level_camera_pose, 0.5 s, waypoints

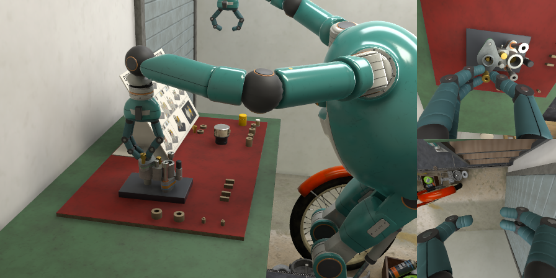R 84 312 1931, -1 100 0, -98 -1 18, 42, tips 0 -30 129, 12 29 130, -12 29 130. L -156 476 1040, 0 100 0, 99 0 -10, 8, tips 0 13 146, 12 -11 146, -12 -13 147. Base. Camera 610, 1 39 92, 100 -2 0
R521578733499600500402499518042t500500500i500500500m500500500 L461619510500600500599500490008t500500500i500500500m500500500 B500500500

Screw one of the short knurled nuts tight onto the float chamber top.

L461619510500600500598500479007t500498499m500501500
